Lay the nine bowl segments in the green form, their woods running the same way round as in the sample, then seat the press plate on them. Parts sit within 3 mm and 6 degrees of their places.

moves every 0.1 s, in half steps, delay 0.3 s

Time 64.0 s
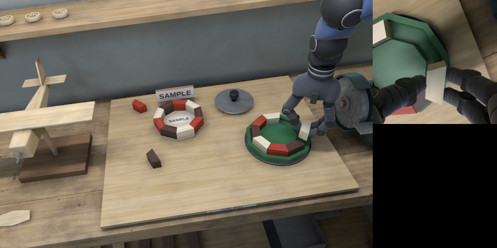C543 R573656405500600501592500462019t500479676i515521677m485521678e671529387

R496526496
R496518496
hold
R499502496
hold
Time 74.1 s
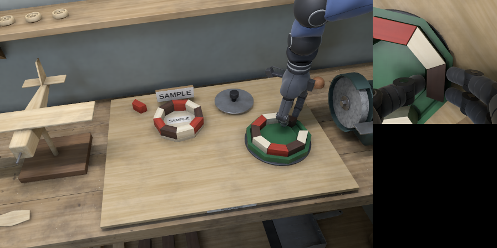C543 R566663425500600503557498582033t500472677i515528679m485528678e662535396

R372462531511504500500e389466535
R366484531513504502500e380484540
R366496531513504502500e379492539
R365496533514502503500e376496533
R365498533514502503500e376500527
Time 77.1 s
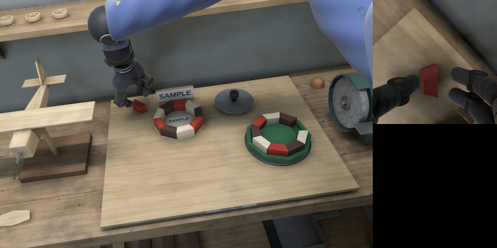C543 R446664458497593536566475570037t500470676i515529678m485529678e547541406

R500508497t500499500m500500501
hold
hold
hold
R497500497t500505500i500495500m500494499
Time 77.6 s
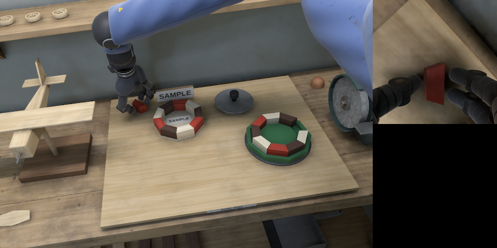C543 R446670458498596529566479572035t500470677i515528678m485528678e546545408

R497502497
Rt500505500i500495500m500494500
R500500497t500505500i500495500m500495500
R500500497t500505500i500495500m500495500
Rt500499500i500495500m500498500
Rt500503499i500498499m500497499
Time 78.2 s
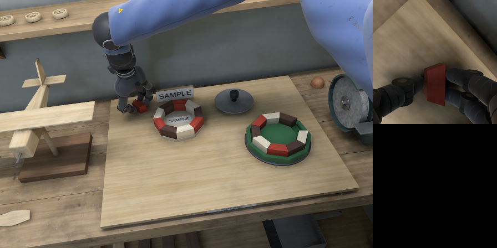C543 R446671458498596529566479572025t500476676i515523678m485522678e546546408

Rt500507497i500496498m500495498
R497496497t500511496i500494497m500493497
R496484496503500500500
R494466494507500502500
R496444487507500502500
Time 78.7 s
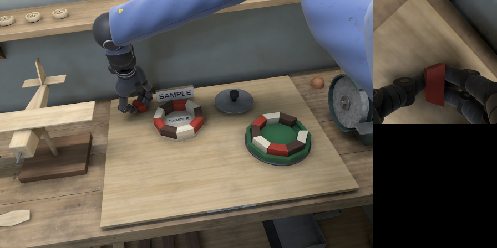C543 R446671458498596529566479572021t500477676i515520678m485520678e545546408

R505426476506500500500
R535430455499500499500
R568444432490500498500
R598470420
R615490415496500499500e603466512
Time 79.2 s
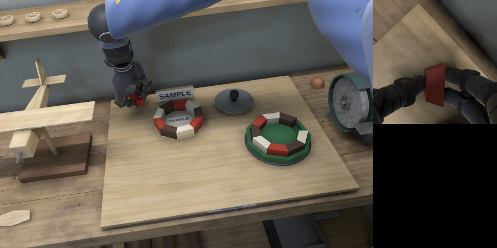C543 R447659455497594533566477571020t500477676i515520677m485520677e551535406

R623500418
R622500427
R620500443497500497500
R617500457
R612502473497500497500e600494501
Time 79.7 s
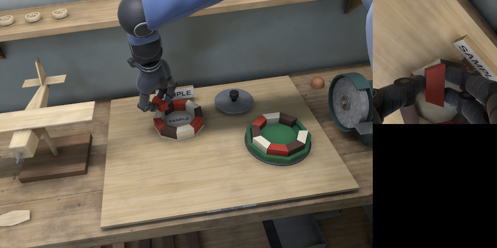C543 R475654434497595530566479572020t500478676i515520677m485520677e579526408

R609504487e598498498
R598518498e590512502
R583536506499500499500
R554554512500498497500
R527560513
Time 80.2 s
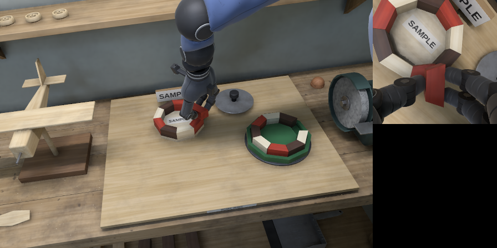C543 R505654427497595530565479573020t500478676i515520677m485520677e605524408

R505552511
R498536507
R497516500
hold
hold
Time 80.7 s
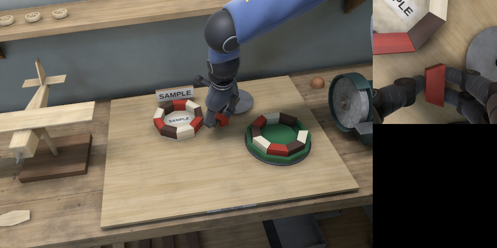C543 R515668430498596529564479573020t500478676i515520677m485520677e610534412

hold
R499500499t500507498i500496499m500495499
R499502499t500502500i500499500m500498500
R499504499t500499500i500501500m500501500
R500502497497500500500t500498500i500502500m500502500
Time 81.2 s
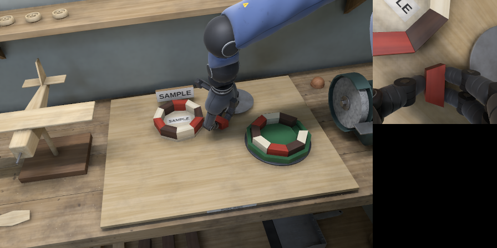C543 R515669430498595530565479573020t500478676i515520677m485520677e610534413

R499496499489500500500t500497500i500503500m500503500
R499492501479502498500t500496500i500504500m500504500e516506502
R499490501470500498500t500496500i500505500m500506500e513508502
R497490500469500499500t500497500i500505500
R497490500472500499500
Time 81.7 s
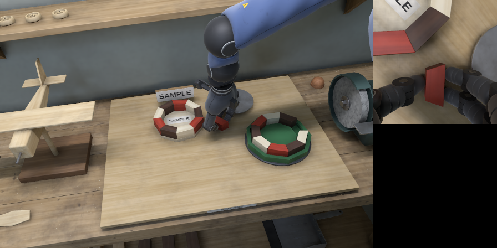C543 R515670430498597524565482574026t500474677i515523678m485522678e611535413

R497490500479500498500t500499500m500502500
R497492500487500498500
hold
hold
hold
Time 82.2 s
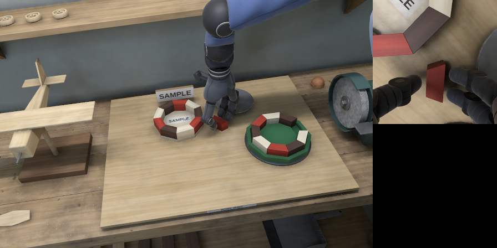C543 R515669431500600501565499576035t500470677i515528678m485528678e612537414

R500500497t500505500i500496500m500495500
R499504499
R499506499500498500500t500505500i500496500m500495500
R499504499t500505500i500496500m500495500
Rt500505500i500496500m500495500
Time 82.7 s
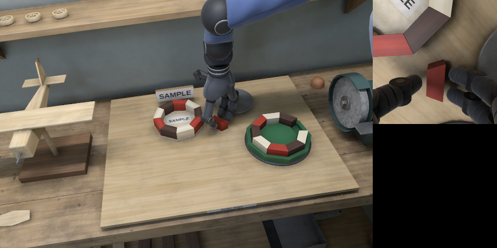C543 R515669431500600500565500576029t500474677i515526678m485525678e612538414

Rt500505500i500496500m500495500
Rt500499500i500496500m500500499
Rt500504499i500498500m500497499
R499496496t500508497i500496498m500494498
R499484496t500512496i500494498m500492498
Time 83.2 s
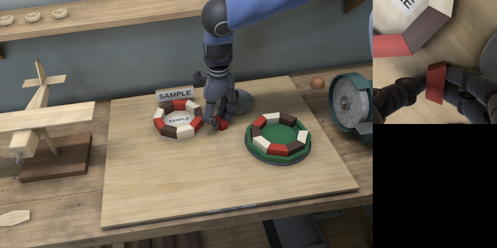C543 R515670431500600500564500577021t500478677i515522678m485521678e612538414

R500468497t500510496
R507446496500502500500i500493498m500492498
R520430492500506500500m500491497
R554436484500516500500
R590454475500526500500e594482471
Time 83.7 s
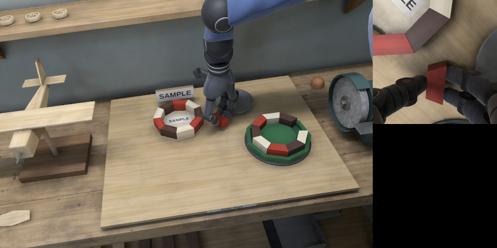C543 R515664431500600500564500577019t500480676i515522678m485521678e614535412

R622476469500534500500e620496466
R638490465500538500500e634510460
R642498463499540499500
R641500462499540499500
R631502463500538497500e628532446
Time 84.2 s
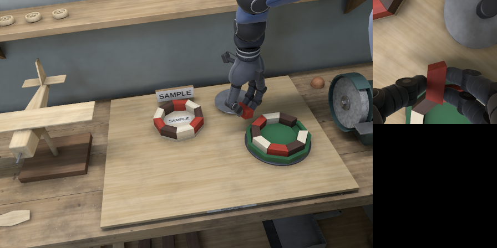C543 R541654425499600501581500559019t500479676i515522678m485521678e642531404

R614506468500532497500e606530448
R578508478500522497500e573524463
R543508487499512499500
R514504495
R501500499500502497500
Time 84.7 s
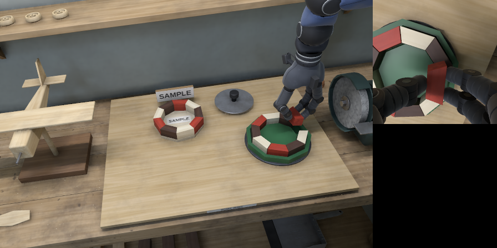C543 R572655417499600501595500532019t500479676i515522678m485521678e672538391

hold
hold
hold
hold
R497508497499500496500
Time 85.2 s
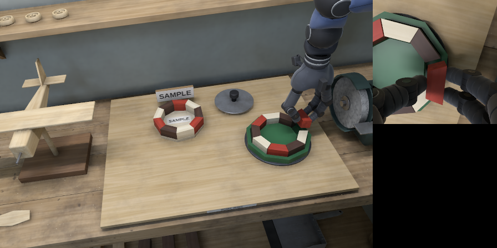C543 R574656416500600501596499529019t500479676i515522678m485521678e674539390

R494518497499500493500
R492522497
R493518496501500499500
R496514496
R496512496
R494516497
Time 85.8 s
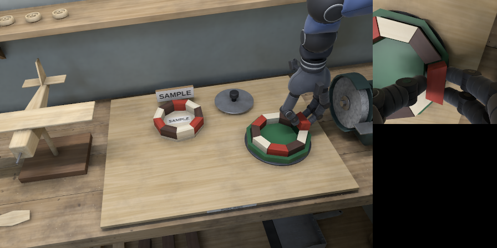C543 R573660416504600500596496529019t500479676i515522678m485521678e670540393

R497516497
R497508497
hold
hold
R500498497
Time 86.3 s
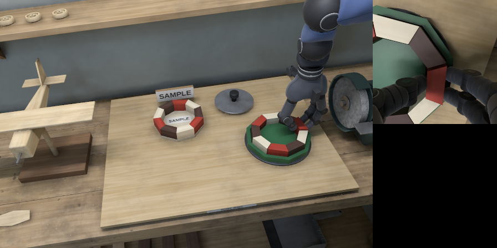C543 R573665416503600501596496529019t500479676i515522678m485521678e669542395

hold
hold
R499498499t500505499i500496499m500496499
R499500499t500501500i500499500m500499500
R499502499t500499500i500502500m500502500
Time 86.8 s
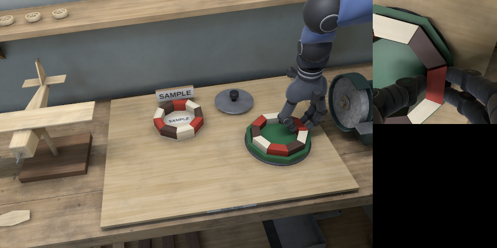C543 R573665416503600501596497529019t500479676i515522678m485521678e669542395

Rt500498500i500503500m500503500
R499492496t500496500i500504500m500504500e501494496
R499480496t500491500i500507500m500507500
R496456499t500490500i500507500m500508500
R493440504
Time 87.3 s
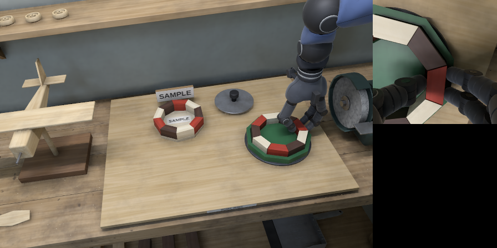C543 R573665416503600501596497529025t500477677i515525678m485524678e669542395

R474442522504500501500
R452458543508500503500
R432478565511500503500e447482526
R418490579514500506500e436488531
R412496585517498506500e433496534
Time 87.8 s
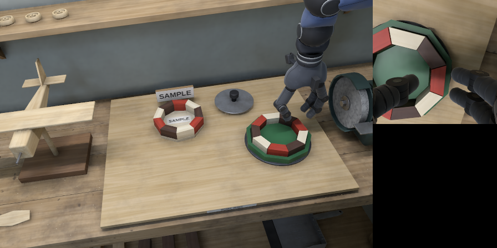C543 R568653421502600504596497529042t500467677i515531678m485532678e666536394

R413496583517498506500e434504535
R413496583517500509500e436506534
R413500583517500509500e437510533
R419508578517500506500e441516531
R429518568515500507500e447522529
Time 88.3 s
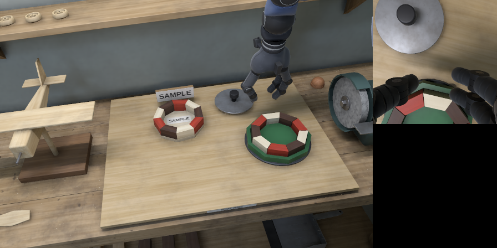C543 R545653444497599516596498529043t500467677i515532678m485532678e646533403

R452520546511500506500
R474518525
R490508507506500503500
hold
hold
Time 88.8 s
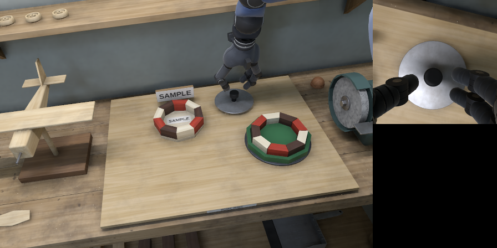C543 R530657460493597525596499529043t500467677i515532678m485532678e633536409

hold
R497510497499498499500t500501500i500499500m500499500
R499522496t500504499i500497499m500497499
R499532496497500500500t500503500i500497500m500497500
R499532496497500500500t500504499i500497499m500497499
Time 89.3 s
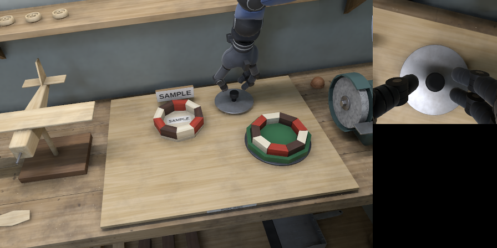C543 R529659460492596526595499530042t500467677i515531678m485532678e633537409

R499528496497500500500t500500501i500501500m500500501
R499518496t500500501i500499500m500499500
R499506496t500499500i500500501
hold
hold
